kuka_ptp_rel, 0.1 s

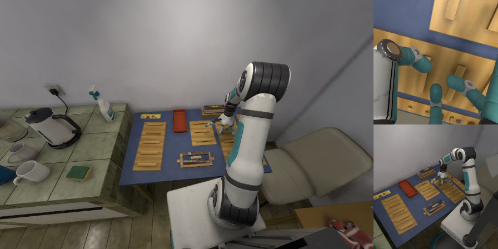R joints 26 33 107 1 49 24, 488 -210 106, -14 8 -99, 63 -76 -15, 30, tips 0 -23 132, 112 -37 130, 14 18 133, -13 19 132, -111 -36 131. Torso joints 702. Base. Camera 17 167 844, 62 -16 -77, -24 -97 0

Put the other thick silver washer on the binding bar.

PTP_REL {A1 1.91, A2 1.72, A3 -3.27, A4 0.15, A5 0.86, A6 1.50}
GRIP(29.9)
